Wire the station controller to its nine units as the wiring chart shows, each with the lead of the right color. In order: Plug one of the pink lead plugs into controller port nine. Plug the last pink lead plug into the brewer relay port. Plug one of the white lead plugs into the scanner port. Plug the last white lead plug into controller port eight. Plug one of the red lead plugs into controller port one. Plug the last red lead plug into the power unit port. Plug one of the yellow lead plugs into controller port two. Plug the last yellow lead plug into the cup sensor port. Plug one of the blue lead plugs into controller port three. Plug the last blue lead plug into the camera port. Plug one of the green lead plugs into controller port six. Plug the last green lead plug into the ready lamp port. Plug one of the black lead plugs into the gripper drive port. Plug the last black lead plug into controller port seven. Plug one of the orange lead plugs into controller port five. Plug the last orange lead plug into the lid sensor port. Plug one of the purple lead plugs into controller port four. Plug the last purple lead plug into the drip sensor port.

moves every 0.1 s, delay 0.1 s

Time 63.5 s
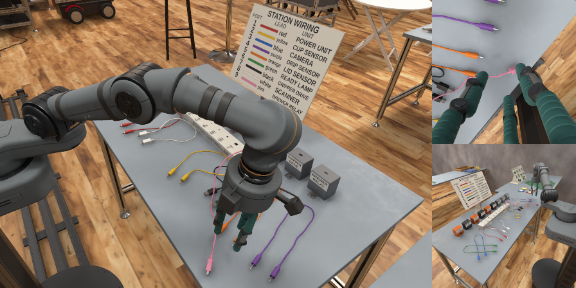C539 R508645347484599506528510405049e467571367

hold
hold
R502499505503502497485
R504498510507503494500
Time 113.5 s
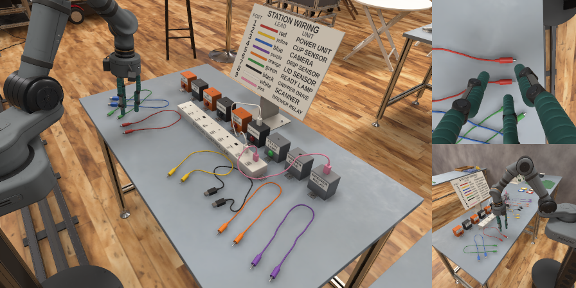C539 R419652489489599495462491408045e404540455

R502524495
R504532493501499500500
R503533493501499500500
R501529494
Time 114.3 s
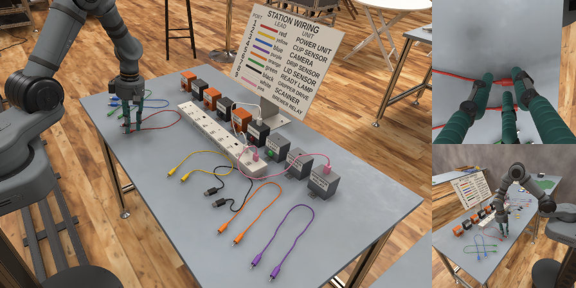C539 R420671485488599495463491407033e412548463

R499504501500500500467
hold
hold
R498502501
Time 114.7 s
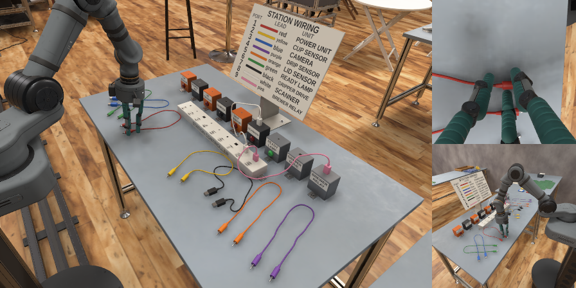C539 R420673485488599495463491407023e412550464

hold
hold
hold
hold
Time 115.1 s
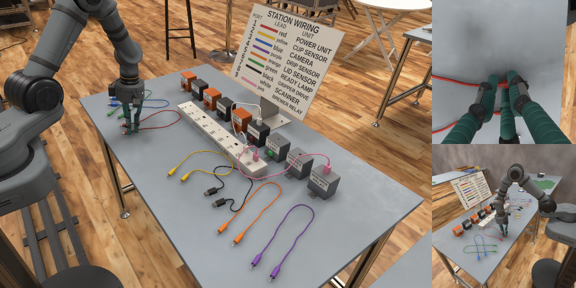C539 R419674486488599495463491407018e412550465

hold
hold
R501489500
R502477502501500499500
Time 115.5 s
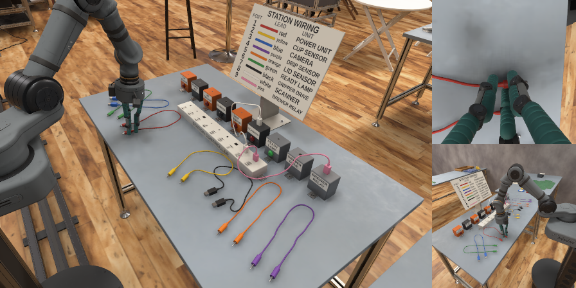C539 R419673485488599495463491407017e412549464

R506465510505500497500
R510460520510501494500
R515465530515502492500
R518473536518502490500
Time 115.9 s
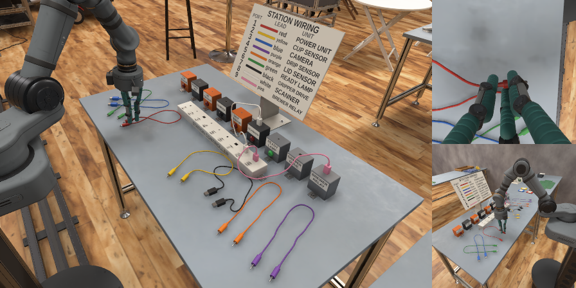C539 R422660490493600503463500407017e407541456

R521480538519502488500
R522484536519502487500
R522487532518503485500
R523488528517504483500
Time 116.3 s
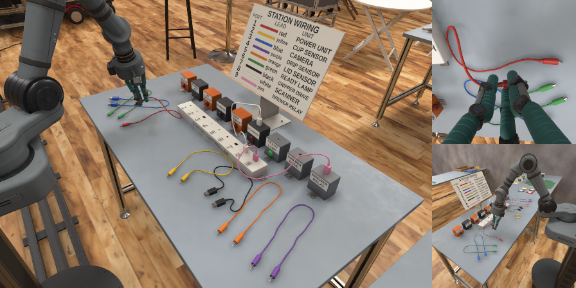C539 R432650507513594532463535414017e401536450

R524490524515504482500e497501505
R524492520514505481500e499505512
R524494516512505480500
R522496513511504479500
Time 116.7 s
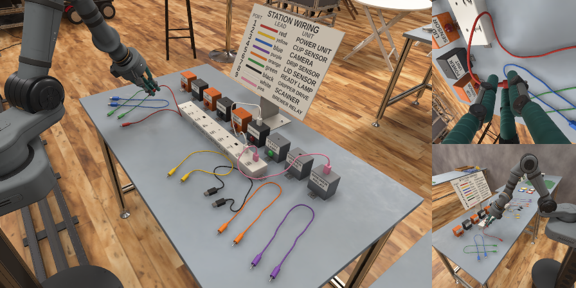C539 R442646517539578549471562427017e400538455

R519498510509504478500
R518500507508504477500
R517502503506504476500
R516503501505503475500
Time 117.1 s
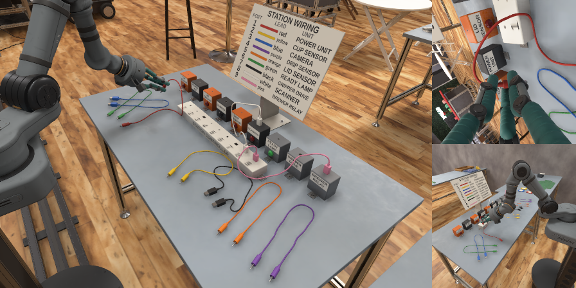C539 R450645520561557555487575436017e399545466

R515505500504502475500
R517507499503502475500
R525510497503502477500
R532513496503501481500
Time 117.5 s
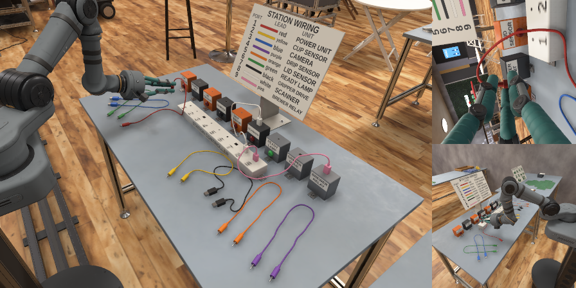C539 R457646520578529555513579440017e401566482

R535515496501500489500
R532516496500500496500
R521516497
R510515498
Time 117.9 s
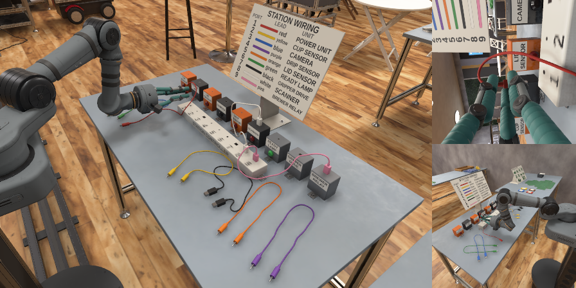C539 R472653518583512554527577442017e415586483

R503509500
hold
hold
hold
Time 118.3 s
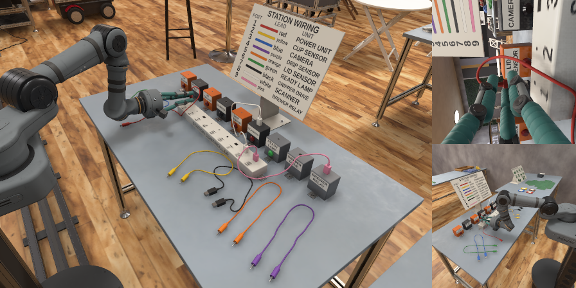C539 R474656518583513555527577441017e416588483

R499502500500500499500
R498504500501500499500
R498506500
R499507500
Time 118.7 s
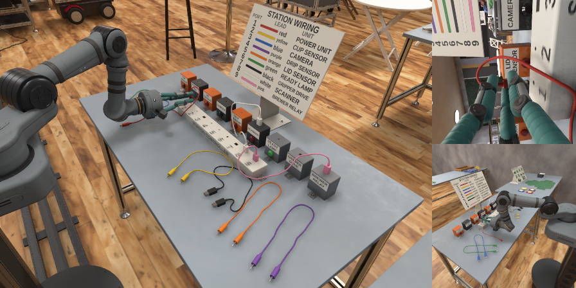C539 R473657518583512555527577442017e416590484

R499507500
R500507500
R500505500
hold
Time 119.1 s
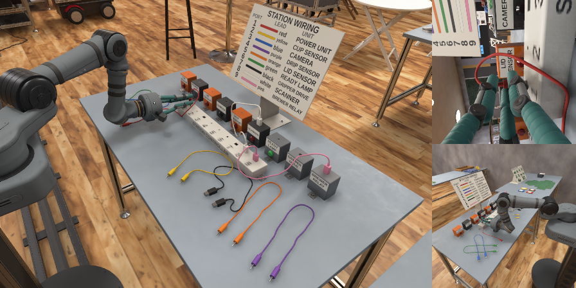C539 R473659518583511555528577442017e416593484

hold
hold
R501507500499500501500
R501511500499500502500
R501514500499500503500
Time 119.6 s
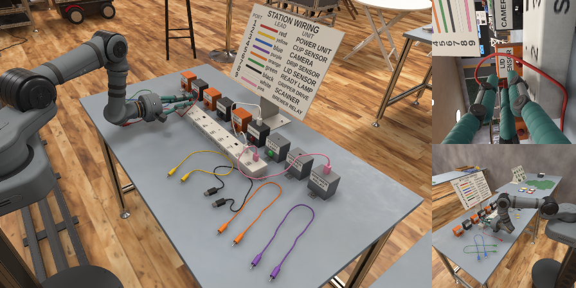C539 R473660518583511555528577442017e416594484

R501516500
R501514500
R501515501497500501500
R501515501496500502500
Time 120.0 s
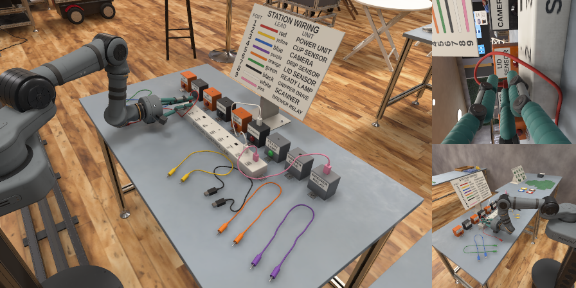C539 R473661518583510555528577443017e416596484

R501513501496500504500
R501508501497500504500
R501502500499500502500
R501501500
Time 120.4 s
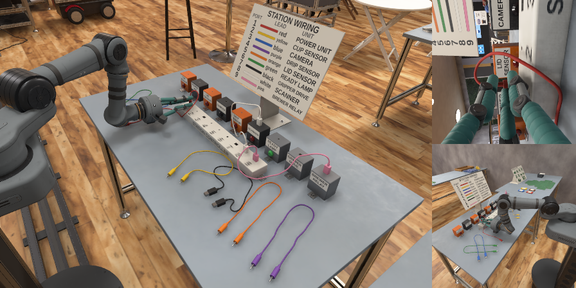C539 R473661518583511555528576442017e416595484

R501501500500500501500
hold
hold
R500501500500500500512
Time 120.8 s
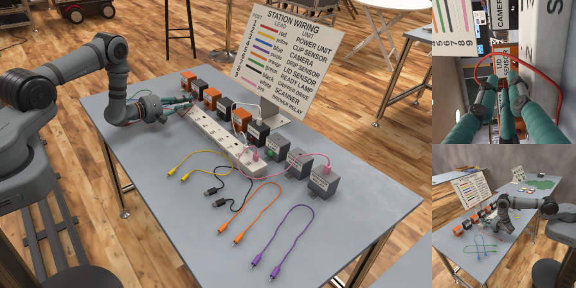C539 R473661518583512555528577442017e416595484

hold
hold
hold
R499499499
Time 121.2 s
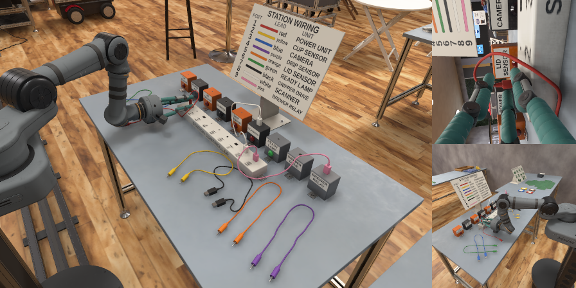C539 R473661518583512555528577442029e416595484

R491497494
R482493488500500500516
R475481484
R474469484501501502500
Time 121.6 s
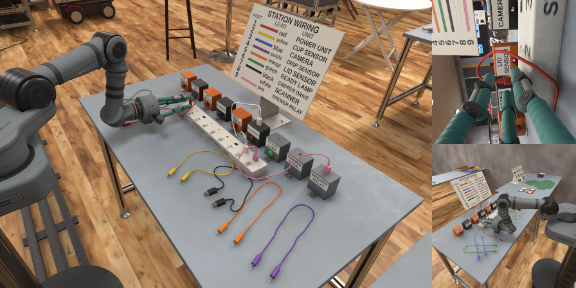C539 R468659515583512555527577442032e413591485

R479466490505504511500
R485470498509507520500
R490481505510508526500
R491491508509507528500
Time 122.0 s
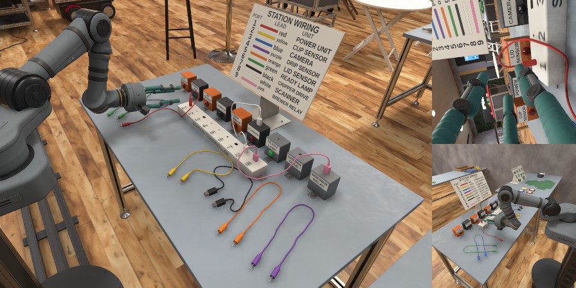C539 R459646512582525552507585448045e402566482

R487497510506504528500
R483499511502501527500
R480499511499498526500
R477500510497495524500
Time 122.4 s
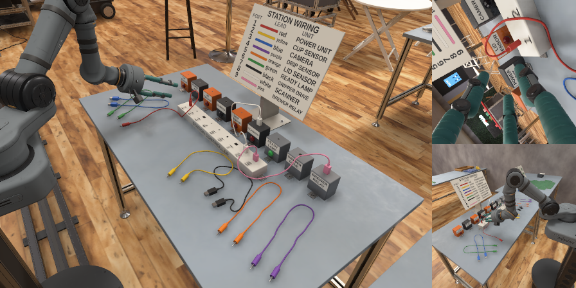C539 R453644516569552550469584455045e398546468

R475501508495493523500
R474502506493492522500
R472503502491491521500
R471503499490490519500
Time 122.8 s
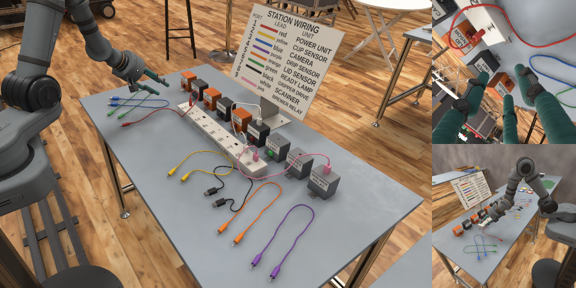C539 R444645519547572551451569447045e398539458

R470503496488489518500
R470504493486488517500
R470505490485488515500
R472507484483489513500
